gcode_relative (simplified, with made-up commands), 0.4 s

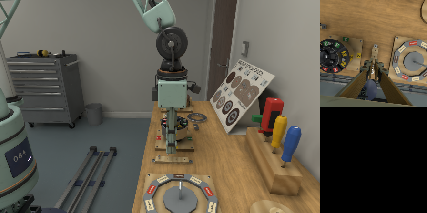R 741 -66 51, 1 0 -100, 0 -100 0, 6. Camera 731 -645 432, -4 93 -38, 100 5 0

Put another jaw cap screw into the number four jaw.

G91 G1 X2.5 Y36.7 Z54.3 A0.1 B0.1 C21.3 S0.0
